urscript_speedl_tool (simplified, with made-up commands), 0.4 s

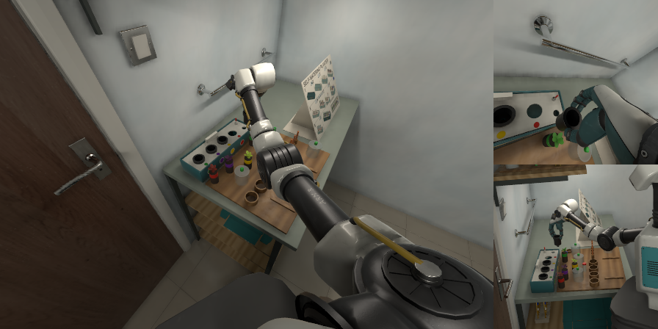R 15 448 710, -1 100 4, -22 -4 97, 41, tips 15 17 124, 24 74 125, 6 73 125, -10 43 56, -22 42 51. Base. Head -28 45. Camera 623, 1 74 67, 100 -2 0

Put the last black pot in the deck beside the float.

speedl(in_tool([0.015, 0.003, -0.001, 0.00, -0.02, 0.00]), a=5)
rq_move(184)
set_thumb([0.000, 0.000, 0.000])
set_index([0.000, 0.000, 0.000])
set_middle([0.000, 0.000, 0.000])
set_ring([0.000, 0.000, 0.000])
set_little([0.000, 0.000, 0.000])
set_base([0.072, 0.162, -0.006])
set_head([0.00, 0.00])
